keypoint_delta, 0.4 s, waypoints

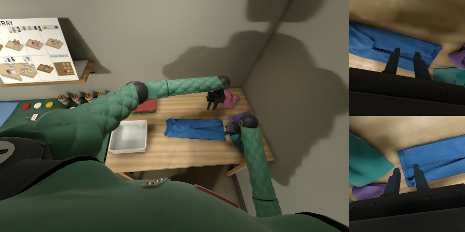R 348 795 383, -11 98 17, -99 -12 2, 28. L 256 765 568, -13 98 -17, 99 12 -6, 30. Base. Camera 1678, 0 84 55, 100 0 0

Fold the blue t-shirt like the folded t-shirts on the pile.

R502517506505501499496500500 L536517485499500500499500500 B500500500
